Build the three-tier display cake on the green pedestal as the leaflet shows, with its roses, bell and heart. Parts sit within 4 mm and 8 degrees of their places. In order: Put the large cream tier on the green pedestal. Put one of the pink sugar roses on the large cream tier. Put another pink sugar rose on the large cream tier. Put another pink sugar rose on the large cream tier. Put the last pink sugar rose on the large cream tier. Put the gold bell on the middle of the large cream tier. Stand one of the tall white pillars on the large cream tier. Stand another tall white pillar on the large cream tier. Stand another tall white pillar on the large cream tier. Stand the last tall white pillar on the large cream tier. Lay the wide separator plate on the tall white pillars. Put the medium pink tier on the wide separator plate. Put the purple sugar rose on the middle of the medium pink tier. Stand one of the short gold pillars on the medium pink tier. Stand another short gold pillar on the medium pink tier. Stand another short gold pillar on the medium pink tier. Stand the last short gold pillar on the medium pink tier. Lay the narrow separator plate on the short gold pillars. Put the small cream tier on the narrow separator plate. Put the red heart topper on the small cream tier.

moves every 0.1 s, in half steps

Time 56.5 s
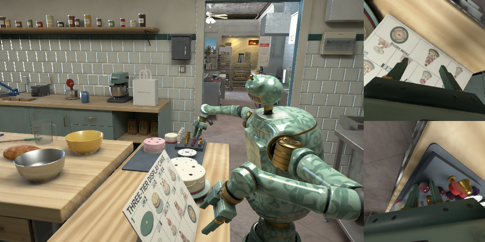C515 R524653689469593478558500418027e604596664 L520632425449582528502533406080e616594388

hold
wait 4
R500490500
R500480500
R500468500
R500460497
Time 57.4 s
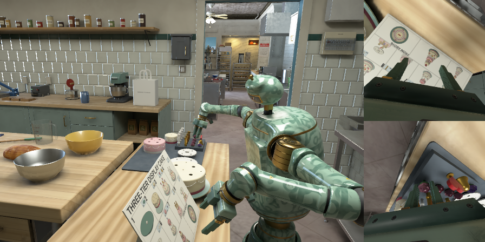C515 R524650689469593478558500418027e604596664 L520632425449582528502533406080e616594388

R495456477
R489458453
R483466427e512508497
R477476408e508510499
R473484397
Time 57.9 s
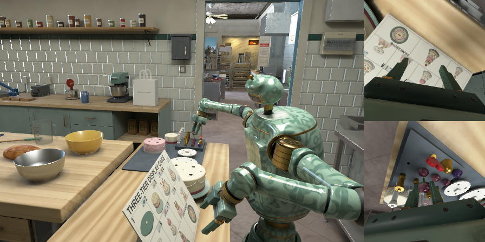C515 R521640674469593480557501418027e607597663 L520632425449582528502533406080e616594388

R474488395
R474488395
R474488395498500499500
R472488394
R472488394
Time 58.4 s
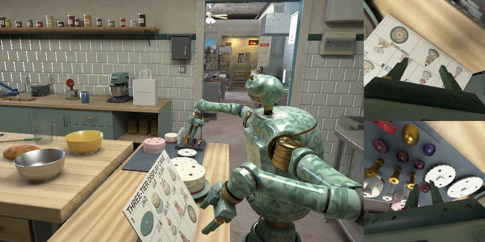C515 R513637646469593479557501418027e603594664 L520632425449582528502533406080e616594388

R474488395
R475488394
R474488395
R474488395
R473486397e427474489
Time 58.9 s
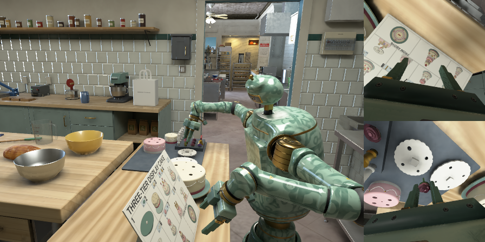C515 R506634618469593479557501418027e588590663 L520632425449582528502533406080e616594388

R474486395e421468483
R476486397e420468475
R474488398498500499500e416468470
R473488397
R473486397
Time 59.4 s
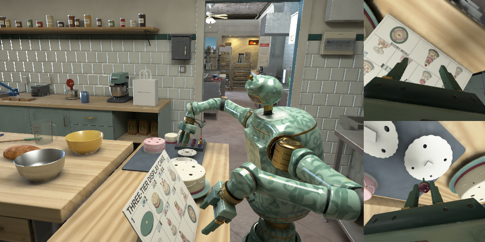C515 R499631589470593479557500418027e565581655 L520632425449582528502533406080e616594388

R474486398
R476488397
R473488397
R473486397
R473486397
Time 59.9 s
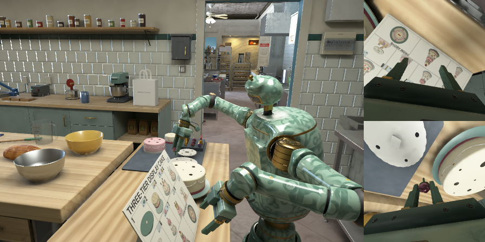C515 R492628561470593479557500418027e544573637 L520632425449582528502533406080e616594388

R473486397
R473486397
R473486400e456480407
R476488409e466484414
R480490424
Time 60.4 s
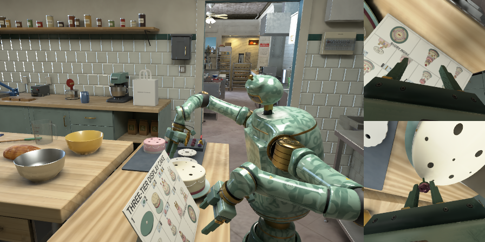C515 R485625534470593479557500418027e530568613 L520632425449582528502533406080e616594388

R484492447
R488494465
R492496480500500500500
R497498488
hold
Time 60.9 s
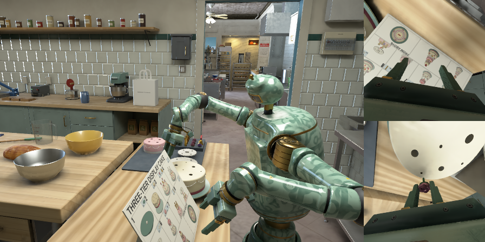C515 R483624524470593479557500418027e527567603 L520632425449582528502533406080e616594388

R500498500
hold
hold
hold
R500506503
R501512506
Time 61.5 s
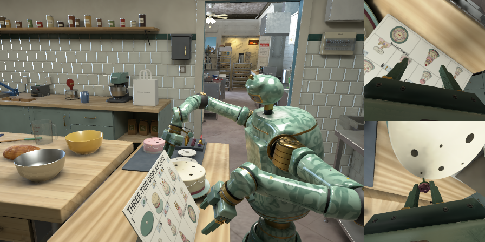C515 R483624524470593479557500418027e527568604 L520632425449582528502533406080e616594388

R503518507499500502500
R503520510
R503518507
R500514503
R500510500502500501500
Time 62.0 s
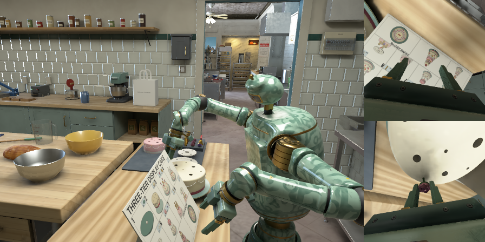C515 R483629525469593479557500418027e527570605 L520632425449582528502533406080e616594388

R500508500
hold
hold
hold
R500506500
R500514500
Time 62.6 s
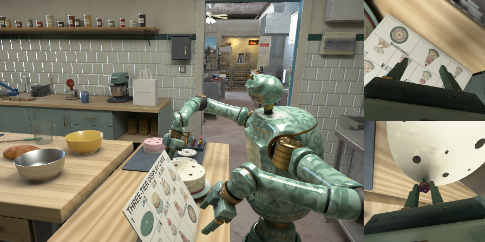C515 R483631525469593479557501418027e526571605 L520632425449582528502533406080e616594388

R502516501
R502514501
R502510501
R500506500500500500514
R500504500
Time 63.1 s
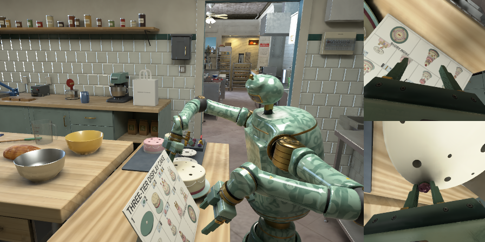C515 R483634525469593479557501418041e526573605 L520632425449582528502533406080e616594388

hold
hold
hold
hold
R500488500
R500478500
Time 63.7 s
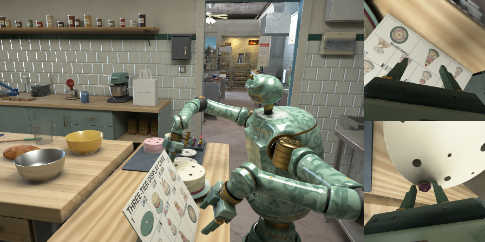C515 R483633525469593479557501418041e526573605 L520632425449582528502533406080e616594388

R502468501
R504464505
R510476531
R519494563
R527506590
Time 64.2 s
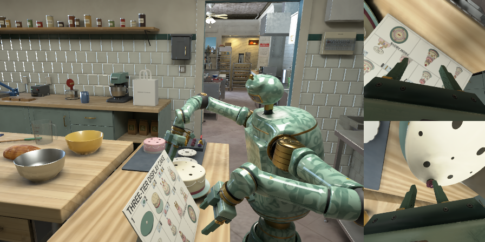C515 R485628535468593479557501418041e529570612 L520632425449582528502533406080e616594388

R530506603
R532506606
R531508608
R531508608
R533508609
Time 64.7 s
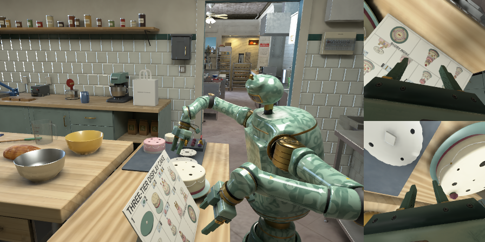C515 R493630564468592479557501418041e544574638 L520632425449582528502533406080e616594388

R533508609e581520580
R533508609e586522572
R533508609
R533508609
R533508609
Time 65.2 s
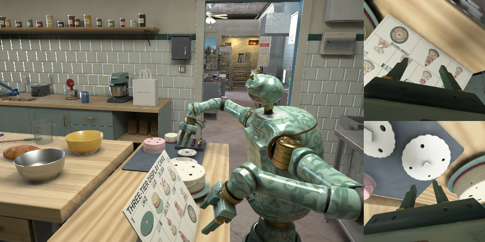C515 R502632593468592479557501418041e568582656 L520632425449582528502533406080e616594388

R531508608
R530508610500500500500
R531508608
R533508609
R531506608
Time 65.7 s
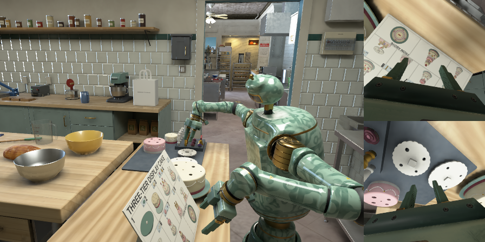C515 R510634623468592478557500418041e592590664 L520632425449582528502533406080e616594388

R530508610501500498500e565526502
R529508607e556524498
R528506599e544520497
R524504586e531514498
R519506563
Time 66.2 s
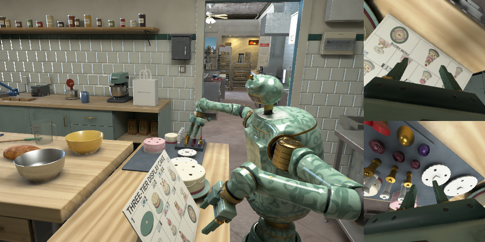C515 R517635649469592478557500418041e606596664 L520632425449582528502533406080e616594388

R511504543
R507500525
R505500513
R503500507
hold
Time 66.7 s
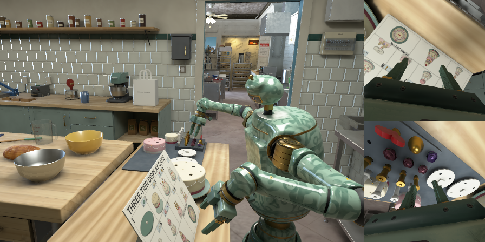C515 R518636654469593478557500418041e608597663 L520632425449582528502533406080e616594388

hold
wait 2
R500514500499498502500
R501528498
R503540500
R503544500
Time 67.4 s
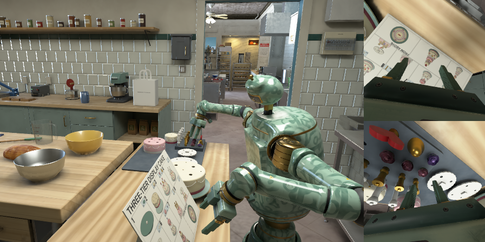C515 R518641653469592478558500419041e609597663 L520632425449582528502533406080e616594388

R500548500
R500548500
R500536500
R502524501
R503516500
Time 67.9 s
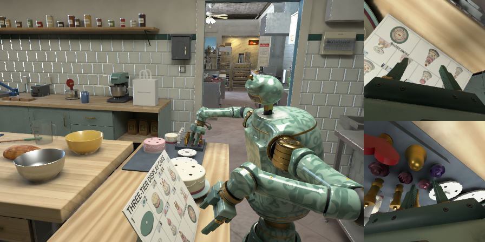C515 R518652653469592478558500419041e609597663 L520632425449582528502533406080e616594388

R500510500
R500504500
hold
hold
R500498500500500500460
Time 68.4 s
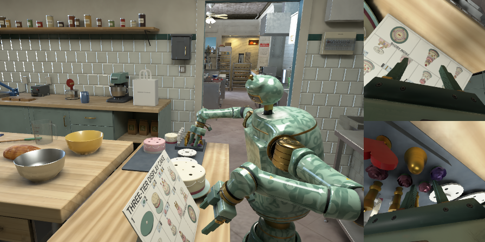C515 R518654653469592478558500419041e609597663 L520632425449582528502533406080e616594388

hold
hold
hold
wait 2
R502492501e501508498
R502480501
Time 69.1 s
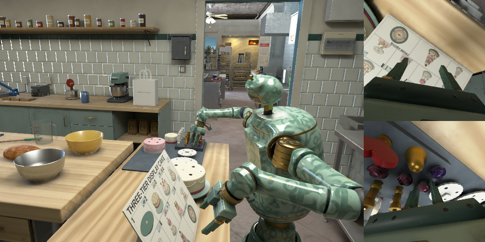C515 R518652653469592478558500419027e609598663 L520632425449582528502533406080e616594388

R500468500
R501462496
R498470469
R493480441
R489482416
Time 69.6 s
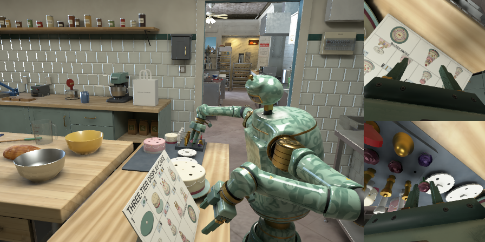C515 R517645645469592478558500418027e608597663 L520632425449582528502533406080e616594388

R487478402
R488476396
R488476396
R487478395
R487478395
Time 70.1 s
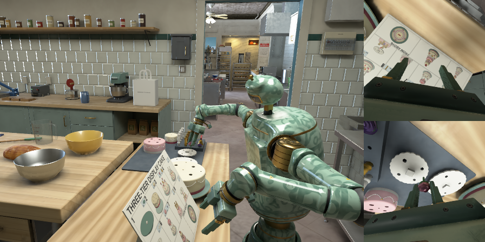C515 R514640619469592478558501418027e597593664 L520632425449582528502533406080e616594388

R487476395
R488478396e418466488
R488478396e412456482
R487476395e409456469
R486478396
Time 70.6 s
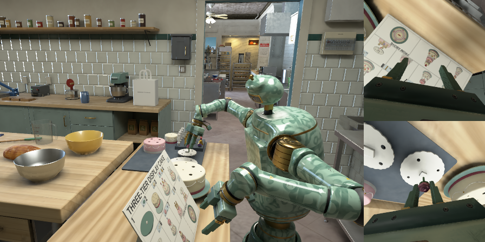C515 R510633588468592479558501418027e575583659 L520632425449582528502533406080e616594388

R486476396498500499500
R488476396
R488476396
R487476395
R486478396e426456418
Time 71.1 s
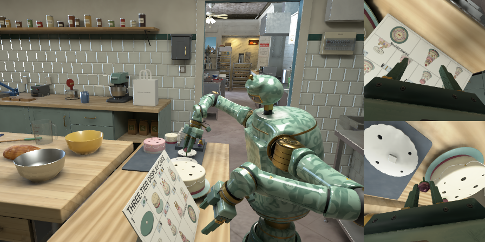C515 R507627559469593479558500418027e550572643 L520632425449582528502533406080e616594388

R486476396e435454409
R487476397499500502500
R487476395
R486474396
R486476396
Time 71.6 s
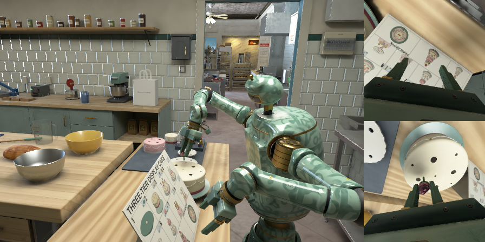C515 R504621531469593479557501418027e535561617 L520632425449582528502533406080e616594388

R486476396
R484478395
R484484398499502502500
R487502415
R489518433
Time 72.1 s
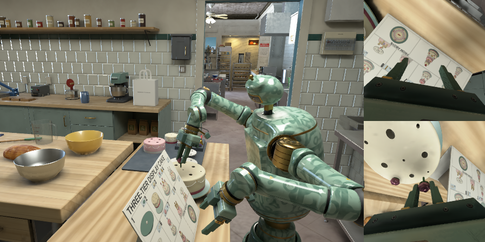C515 R501620505468593479557501418027e529558590 L520632425449582528502533406080e616594388

R492526460
R494526484
R497520498
R499512502
hold
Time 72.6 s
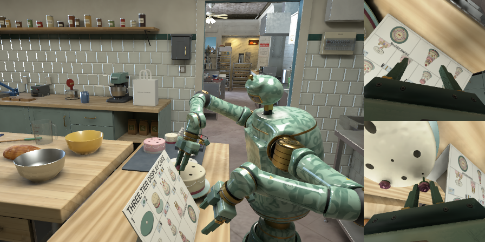C515 R500625501468592479557501418027e527562585 L520632425449582528502533406080e616594388

hold
hold
hold
R500500500
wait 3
R502504501
R502508501
R502510501
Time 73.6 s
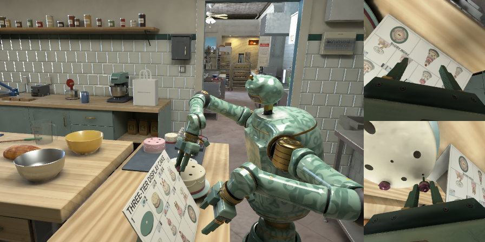C515 R500626501468592479557501418027e527563585 L520632425449582528502533406080e616594388

R502512501
R502514501
R500512500
R500510500
R502508501
